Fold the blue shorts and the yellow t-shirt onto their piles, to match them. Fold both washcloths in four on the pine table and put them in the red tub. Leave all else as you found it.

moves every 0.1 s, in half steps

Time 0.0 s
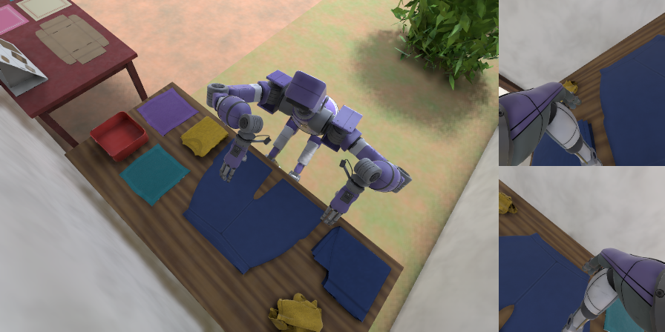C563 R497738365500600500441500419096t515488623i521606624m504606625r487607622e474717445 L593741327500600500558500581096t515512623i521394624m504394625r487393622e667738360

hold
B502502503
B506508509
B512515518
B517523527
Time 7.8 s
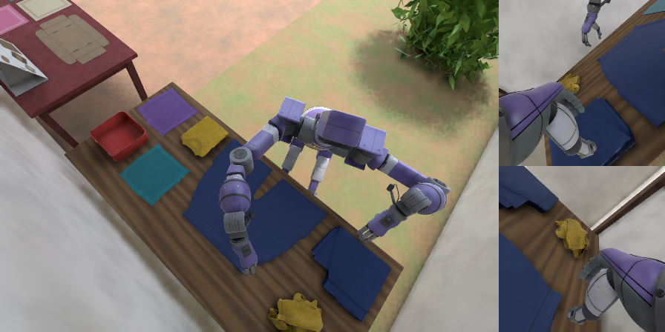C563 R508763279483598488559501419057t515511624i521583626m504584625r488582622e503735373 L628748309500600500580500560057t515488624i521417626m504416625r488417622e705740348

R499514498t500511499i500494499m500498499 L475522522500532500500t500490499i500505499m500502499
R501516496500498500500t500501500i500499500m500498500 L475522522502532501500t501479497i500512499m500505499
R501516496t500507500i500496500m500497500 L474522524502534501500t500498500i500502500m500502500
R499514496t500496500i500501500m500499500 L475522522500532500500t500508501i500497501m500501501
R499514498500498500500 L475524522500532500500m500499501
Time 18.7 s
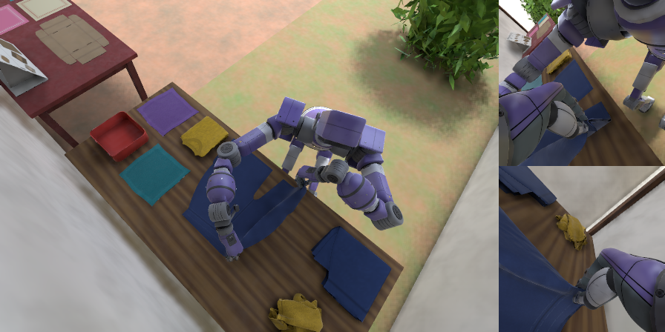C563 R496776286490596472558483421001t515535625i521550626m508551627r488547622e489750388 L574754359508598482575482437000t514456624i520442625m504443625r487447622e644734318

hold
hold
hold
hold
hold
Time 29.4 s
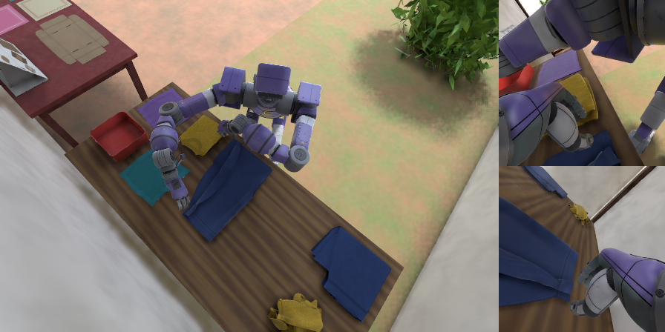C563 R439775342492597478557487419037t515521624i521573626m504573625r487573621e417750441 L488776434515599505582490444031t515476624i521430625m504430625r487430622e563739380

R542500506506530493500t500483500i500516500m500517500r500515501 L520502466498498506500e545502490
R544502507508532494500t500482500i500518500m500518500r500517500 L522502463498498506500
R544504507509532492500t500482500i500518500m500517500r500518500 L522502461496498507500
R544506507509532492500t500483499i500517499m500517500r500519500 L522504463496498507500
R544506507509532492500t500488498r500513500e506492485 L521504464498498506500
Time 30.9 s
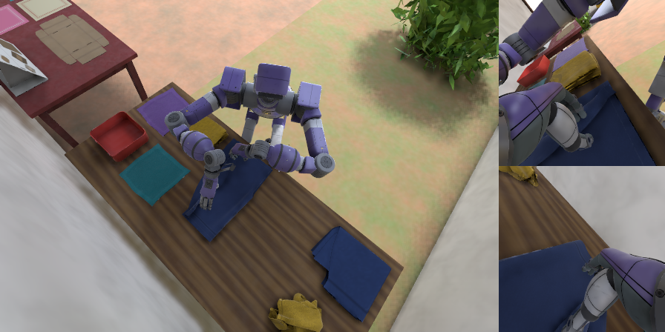C563 R471786351500600500469500405096t515488623i521604625m504606625r487607622e426751428 L503786405500600500585500448031t515476624i521430625m504430625r487430622e594751379

R526538512500526500500 L510540472
R517526507500518500500e512508487 L508526481
R509514505 L503514490
R504504501500502500500
hold
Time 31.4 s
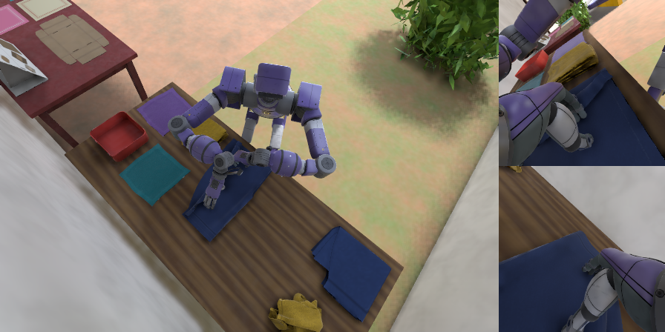C563 R475792353500600500456500410096t515488623i521604625m504606625r487607622e429754424 L504792400500600500585500448031t515476624i521430625m504430625r487430622e596754380

hold
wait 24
R494504507 L494502507
R486506513 L488502513
R478506518 L480502519
R473504521 L475502522501500502500
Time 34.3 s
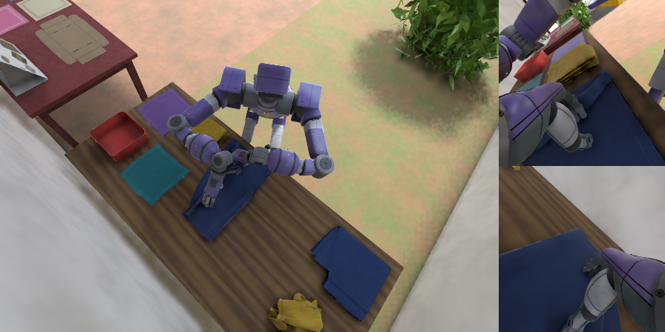C563 R473793355500600500456500410096t515488623i521604625m504606625r487607622e427754427 L502793403500600500585500448031t515476624i521430625m504430625r487430622e594755380

R472502525 L475502522
R472500525 L477500522
R472500525 L479500521
R472500525500498500500 L479500521501500502500
R472500525 L480500519
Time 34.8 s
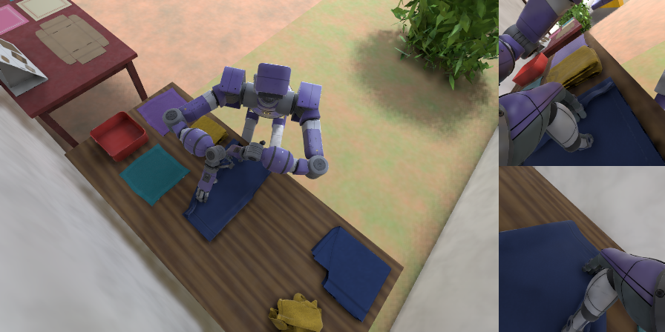C563 R465793362500600499456499410096t515488623i521604625m504606625r487607622e421754436 L496793408499600501585502448031t515476624i521430625m504430625r487430622e587755379

R472500525502498501500 L480500519
R472500525 L480500519e478494498
R472500525e480488538 L479500521501500502500e480494498
R472500525501498498500 L482500520
R471500527 L481498522
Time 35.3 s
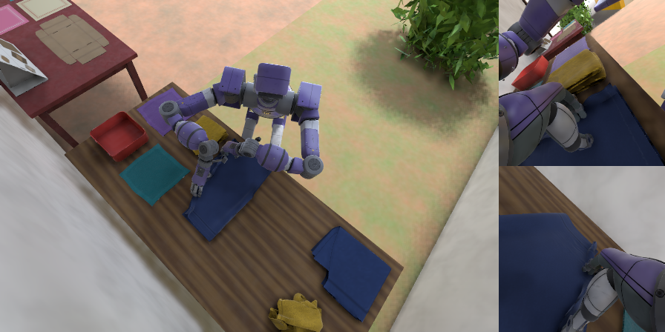C563 R457793369500600500458500409096t515488623i521604625m504606625r487607622e415752446 L490793414497600502585503448031t515476624i521430625m504430625r487430622e581755379

R471500527500498500500 L479500521501500502500
R472500525 L480500519
R474498524500498500500 L482498520503500505500
R474496524500498500500 L482496520505500506500
R478494518500498500500 L487496515503500505500
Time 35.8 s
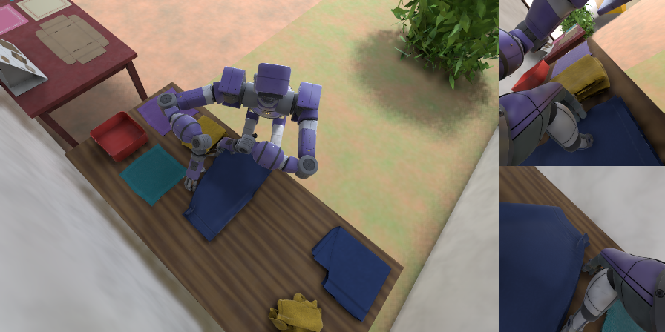C563 R450793376500600500459500409096t515488623i521604625m504606625r487607622e411750457 L485792419494600504585507448031t515476624i521430625m504430625r487430622e576756379

R486496513 L491496510501500504500
R492498506
hold
L500500500
hold
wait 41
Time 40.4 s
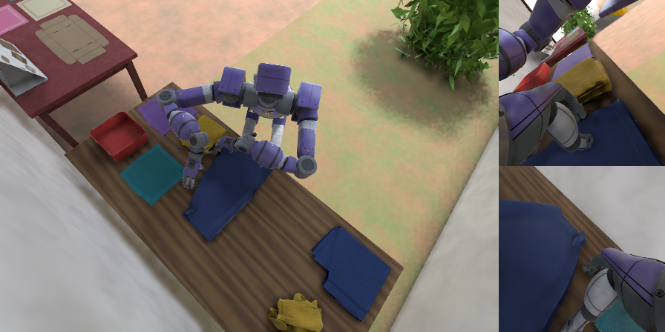C563 R447792377500600500460500408096t515488623i521604625m504606625r487607622e411750460 L483792421492600504585509448031t515476624i521430625m504430625r487430622e575756379

R504490487 L502486499501498498500t500505500i500495500m500495500r500495500
R509478471 L506472493499494496500t500508500i500492500m500492500r500492500
R515470456 L510462486497492495500
R517466449 L516456482498490493500
R516468444 L522452475498488493500m500499500
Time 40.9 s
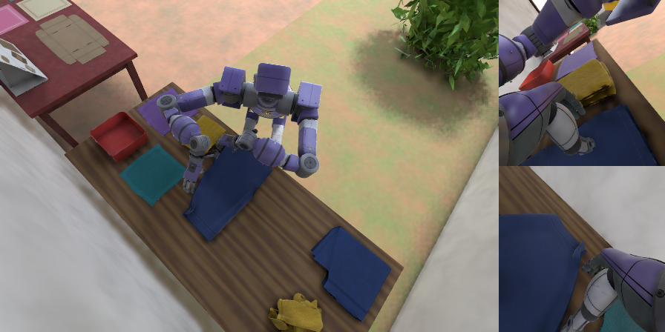C563 R450786369500600500460500408096t515488623i521604625m504606625r487607622e413750450 L486784418496600503588505453046t515484624i521423625m504422625r487422622e576750378

R516476446e520490447 L525458472496486493500
R516484446 L526464468497484495500
R515494448 L530468463499482496500e542468498
R516500446 L539470453499476498500
R516502446 L546472445498474499500
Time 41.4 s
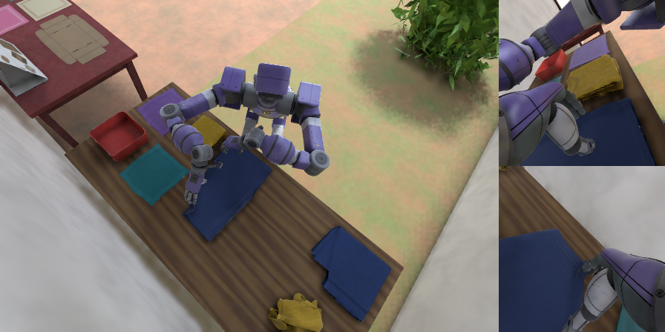C563 R454783354500600501460501408096t515488623i521604625m504606625r487607622e420749436 L494774408500600500595500469047t515484624i521422625m504422625r487422622e586742378

R516506446 L550474438500474500500
R514508446 L554476430501472498500
R513508450 L558480425501472498500
R512506460 L555484427500474500500
R507508469 L553488426500472500500
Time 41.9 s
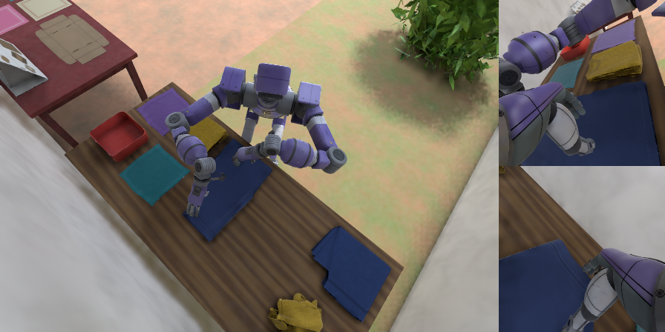C563 R458784340500600501460501408096t515488623i521604625m504606625r487607622e427750426 L509768389500600501600500494047t515484624i521422625m504422625r487422622e604740381

R502510478 L549492427500472500500
R500514485 L544496428498470499500e545494517
R500518492 L542500429499468498500e539492516
R499522496e500502500 L538500428501468498500e528494512
R497524495 L535500425500468500500
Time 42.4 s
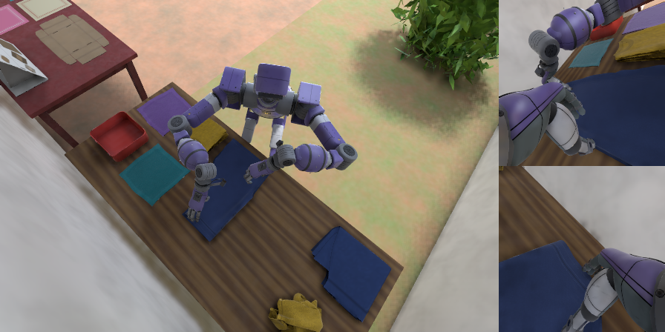C563 R459789337500600500460500408096t515488623i521604625m504606625r487607622e429751423 L521767370500600501597500523047t515484624i521422625m504422625r487422622e615739386

R497520495 L530500427498468499500
R499520498 L525502430498468499500
R498514499 L521500429498468499500
R497506503 L515502434500468500500
R489502509 L509504434500470500500
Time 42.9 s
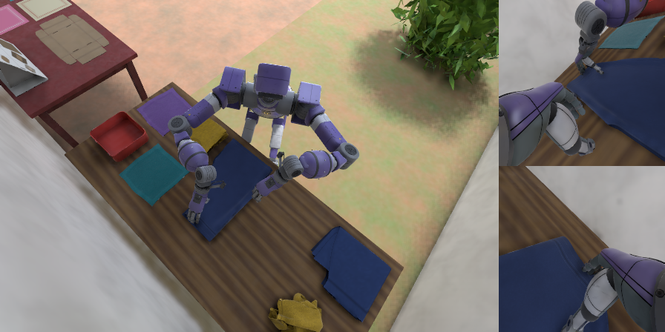C563 R458793336500600500460500408096t515488623i521604625m504606625r487607622e429753424 L528767350500600501586500551047t515484624i521422625m504422625r487422622e616739386

R480500517 L505506435498472499500e483490493
R474500524 L501506432498470499500
R469500528 L500506431498470499500
R466500532 L495510432500470500500
R463500533 L495510434498472499500
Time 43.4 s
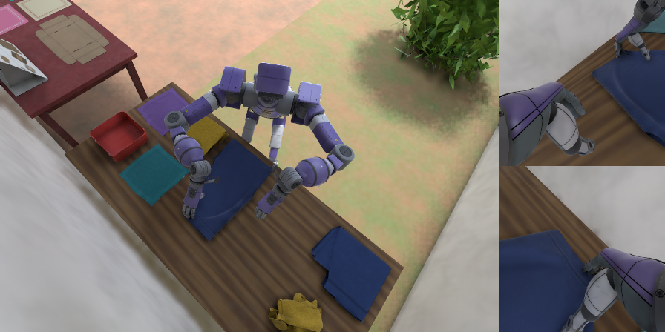C563 R451793343500600500460500408096t515488623i521604625m504606625r487607622e424753431 L528769332500600501569499573047t515484624i521422625m504422625r487422622e609738383

R461500534 L494510436498472499500
R463500533 L494510442498472499500
R466498530 L495510446498470499500
R472498525 L495508453498470499500
R480496519500498500500 L496506457498474499500
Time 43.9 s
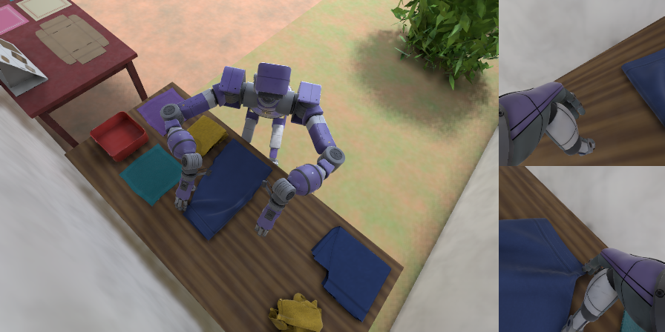C563 R441792351500600500460500408096t515488623i521604625m504606625r487607622e418752441 L527771316500600501547499588047t515484624i521422625m504422625r487422622e599738380

R485492514500496500500 L499506462498476499500e472490496
R490480514502494501500 L499506468498480499500
R494468515500494500500 L500504473500482500500
R496458513500494500500 L499504475500482500500
R500452515e493474510 L500502479498484499500
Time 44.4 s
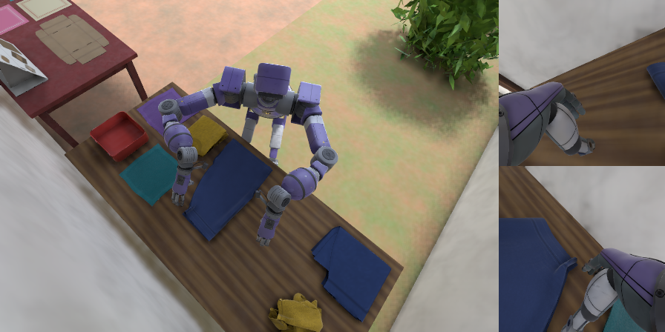C563 R439786355500600500465500406096t515488623i521604625m504606625r487607622e415750446 L527773307500600501528499596047t515484624i521422625m504422625r487422622e591736379

R501458511500496500500e496478505 L500502485498486499500
R502470507500496500500 L500502492500490500500
R501486502
hold
hold
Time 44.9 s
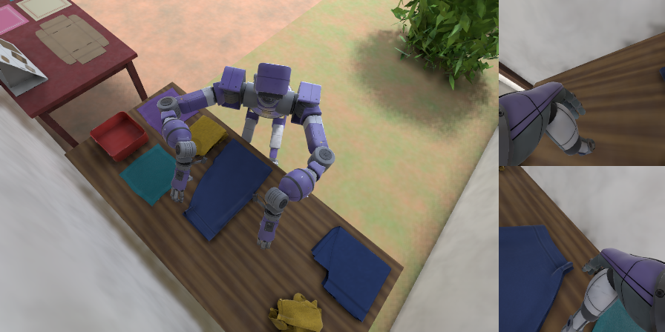C563 R439779357500600500467500406096t515488623i521604625m504606625r487607622e415747447 L527773305500600501521499598047t515484624i521422625m504422625r487422622e588736378

hold
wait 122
R512498487500498500500t500508502i500497501m500497500r500496500
R526496470t500514502i500492501m500491500r500491500
R540492456500496500500t500516501i500489500m500488500r500489500
R549492446500494500500t500512500i500490499m500488500r500489500
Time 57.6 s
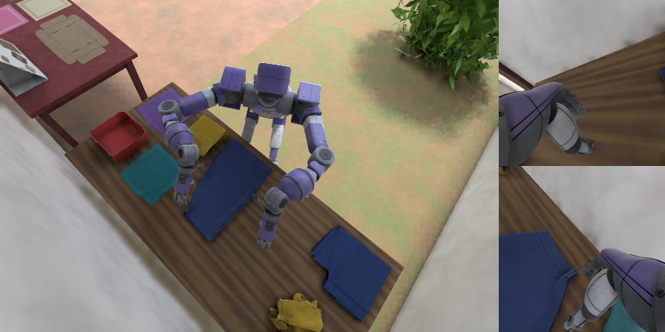C563 R444778351500600500468500405081t515500625i521595626m504598625r488599622e418747440 L527773305500600501521499598047t515484624i521422625m504422625r487422622e588736378

R552492443500494500500t500509499i500491499m500488500r500489500
R553492441500494500500t500511500i500489500m500488500r500489500
R553490441500494500500t500507500i500488500m500488500r500489500e542486442
R552490443500494500500t500506500i500495500m500495500r500490500
R552490444498494499500t500503500i500496500m500495500r500495500
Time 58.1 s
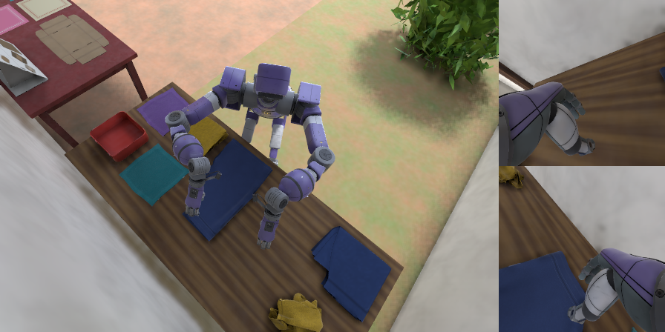C563 R458776335500600501474501403052t515513624i521580625m504581625r488582622e429745423 L527773305500600501521499598047t515484624i521422625m504422625r487422622e588736378

R553492441498494499500m500499500r500496500
R553490441498496499500t500511498i500492499m500496499
R549492446498496501500t500501500i500499500m500499500
R540494458498496501500t500509499i500495499m500496499
R526496470t500495501i500503501m500500501
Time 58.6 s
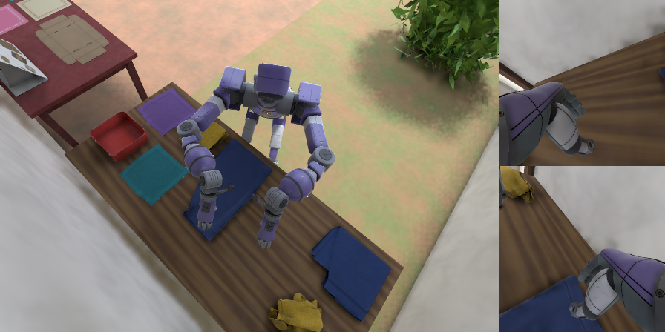C563 R472774320500600501478501402042t515520624i521576625m504578625r488578622e444743410 L527773305500600501521499598047t515484624i521422625m504422625r487422622e588736378

R513496483498498499500
R506498495
Ri500501500
hold
hold
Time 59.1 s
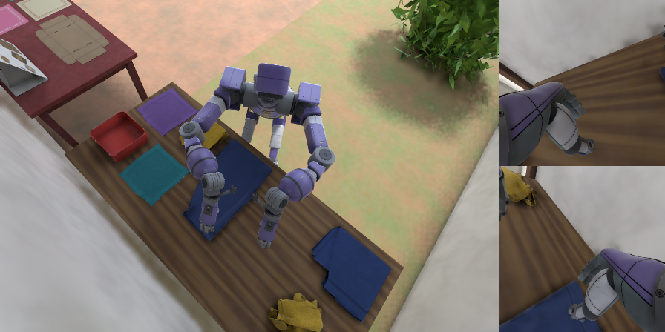C563 R474773318500600500479500402047t515516624i521578626m504578626r488578622e447742409 L527773305500600501521499598047t515484624i521422625m504422625r487422622e588736378

B498503496
B494508490
B489513484
B484518477
B480522471
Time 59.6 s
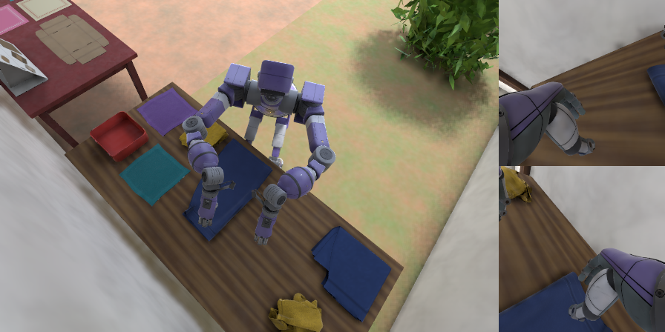C563 R471773326500600500474500404047t515516624i521578626m504578626r488578622e449742416 L524773310500600501527499596047t515484624i521422625m504422625r487422622e589736379

B476527465
B474531460
B472533457
B470536454
R500500500 B469537452
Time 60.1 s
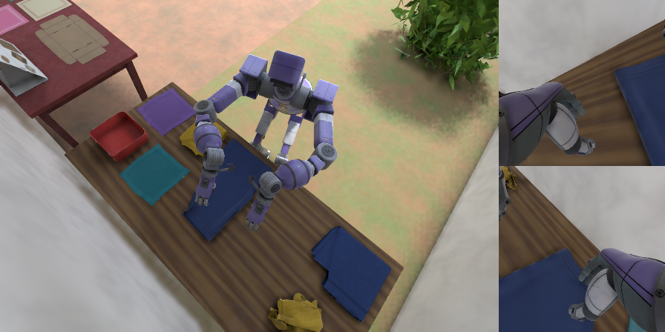C563 R467773349501600500459500409047t515516624i521578626m504578626r488578622e459743441 L516773325501600501542499591047t515484624i521422625m504422625r487422622e591736383

B468538451
B469538452
B469538452
B471534456
B473532459
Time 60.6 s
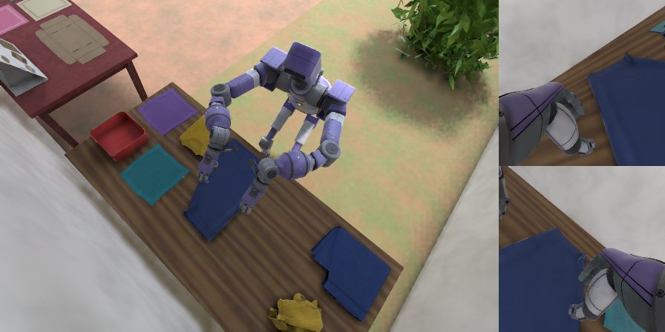C563 R467773376500600500443500418047t515516624i521578626m504578626r488578622e475743467 L511773343501600501557499582047t515484624i521422625m504422625r487422622e595736387

B476529462
B478525467
B481521472
B486516479
B491511486
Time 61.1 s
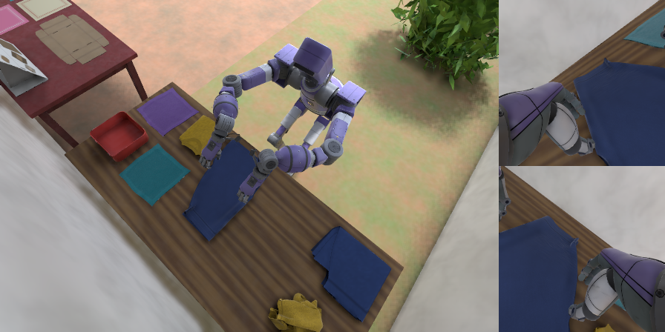C563 R469773391500600499435500424047t515516624i521578626m504578626r488578622e489743483 L510773354500600500566499575047t515484624i521422625m504422625r487422622e598736388

B495505493
hold
hold
hold
hold
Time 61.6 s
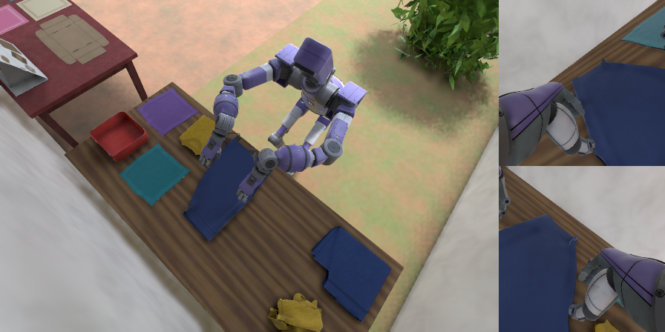C563 R469773392500600500434500425047t515516624i521578626m504578626r488578622e490743485 L509773355501600501566499575047t515484624i521422625m504422625r487422622e598736389

hold
hold
hold
R500514500t500496500i500504500m500504500r500504500 L499514502t500504500i500496500m500496500r500496500
R500528500 L501528504
R500544500 L501544504
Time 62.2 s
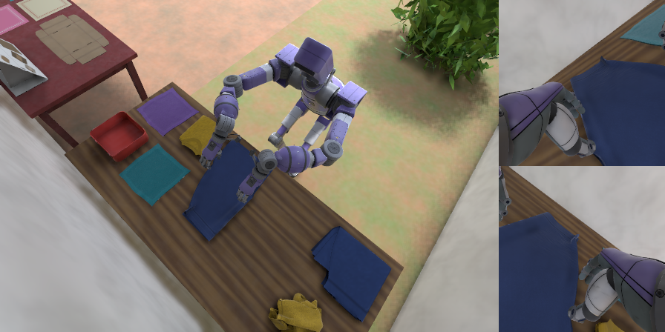C563 R469777392500600500434500425053t515513624i521581626m504581626r488581622e490744485 L509777355500600500566499575053t515487624i521419625m504419625r487418622e599738388

R502554499 L500554506
R502560499 L500560506
R502556499 L502556507499500502500
R500544500 L501544504
R500528500 L501530504
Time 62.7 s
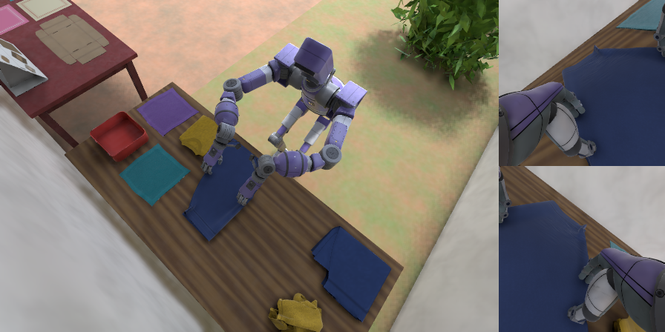C563 R470791392500600500434500425055t515512624i521581626m504582626r488582622e490752486 L509791357500600500566500575055t515488624i521419625m504418625r487418622e601745387

R500516500
L500504500
hold
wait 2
R500504500 L500504500
R500506500 L500506500
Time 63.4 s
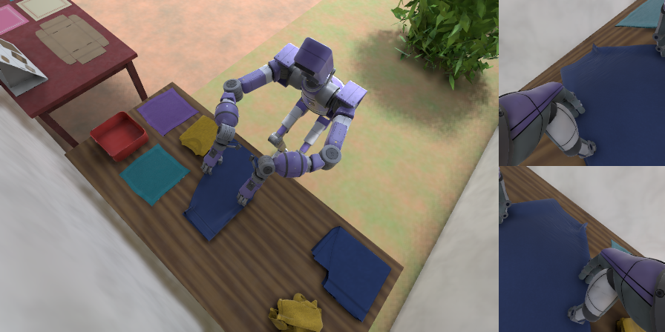C563 R470792392500600500434500425055t515512624i521581626m504582626r488582622e490753486 L509793357500600500566500575055t515488624i521419625m504418625r487418622e601747387

R500508500 L500508500
R500508500 L500508500
R500510500 L500508500
R500510500 L500508500
R500510500 L500510500
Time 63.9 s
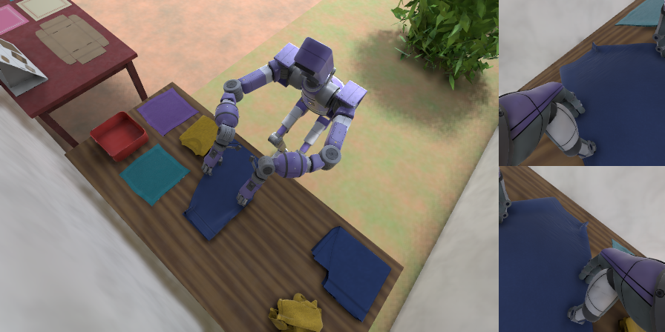C563 R470794392500600499434499425055t515512624i521581626m504582626r488582622e490754486 L509794357499600500566500575055t515488624i521419625m504418625r487418622e601747388

Rm500500499
R500510500 L500510500i500499500
hold
R500510500i500501500 Lt500500501
R500512500 Lr501499500
Rm500500501
Li501499501
L500512500
hold
Rt500503500i500498500m500497500r500497500 Lt500499500i500502500m500502501r500502500
Rt500505500i500495500m500495500r500495500 Lt500496499i500505499m500505500r499505500
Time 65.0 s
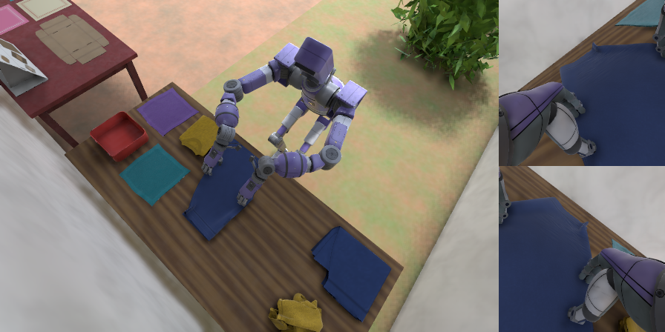C563 R470794392500600499434499425054t515512624i521581625m504582625r488581622e490754486 L509794357499600500566501575054t515488625i521419626m504419625r488418621e601748388

R500510500 L500510500
Ri500495500m500495500r500495500 Lt500495500i500505500m500505500r500505500
Rt500505500i500495500m500495500r500495500 Lt500495500i500505500m500505500r500505500
Ri500495500m500495500r500494500 L500512500m500505500r500505500
Rt500505500i500495500m500495500r500494500 Lt500495500i500505500m500505500r500505500
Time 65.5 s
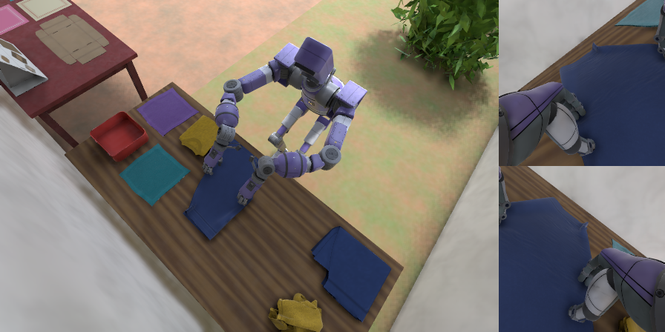C563 R470794392500600499434499425046t515514624i521575626m504575625r488572622e490754486 L509794357499600500566501575045t515485624i521425625m504425625r487426622e601748388

Rt500505500i500494500m500495500r500494500 Lt500495500i500505500m500505500r500505500
Rt500505500i500494500m500495500r500494500 L502510501i500505500m500505500r500505500
Rt500506500i500494500m500495500r500494500 Lt500494500i500505500m500505500r500505500
R499512502i500494500m500495500r500494500 L501512498t500494500i500505500m500505500r500505500
Rt500507500i500493500m500495500r500494500 Lt500494500i500505500m500505500r500505500
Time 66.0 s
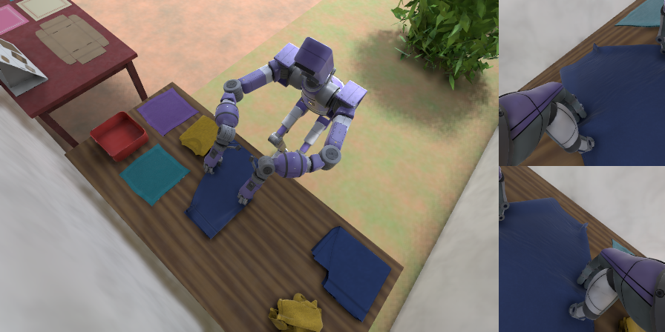C563 R470794392500600499434499425036t515517625i521569626m504569625r488563622e490754486 L509794357499600500566501575036t515481625i521431626m504430625r487433622e601748388

Rt500507500i500493500m500495500r500494500 Lt500493500i500506500m500505500r500505500
R498512499t500507499i500492499m500495500r500494500 Lt500493500i500506500m500505500r500505500
Rt500508499i500492499m500495500r500494500 Lt500492500i500506500m500505500r500505500
Rt500508499i500492499m500495500r500494500 Lt500492499i500507499m500505500r500505500
R499510502m500495500r500494499 L502512501t500491499i500507499m500505500r500505500
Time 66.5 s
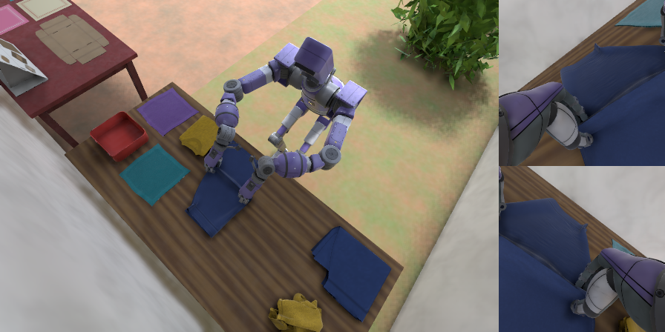C563 R470794392500600499434499425022t515524624i521560626m504561625r488554622e490754486 L509794357499600500566501575022t515475625i521438626m504437625r487441622e601748388

Rt500506500i500494500m500495500r500494499 Lt500491499i500507500m500505500r500505500
Rt500506500i500494500m500495500r500494500 Lm500505500r500505500
R498512499t500507500i500493500m500495500 Lt501493500i500506500m500505500r500505500
R498512499t500508500i500492499m500494500 L501512498t500493500i500508499m500506500r500506500
Rt500504499i500491498m500494499 Lt500497500i500509499m500506500r500506500
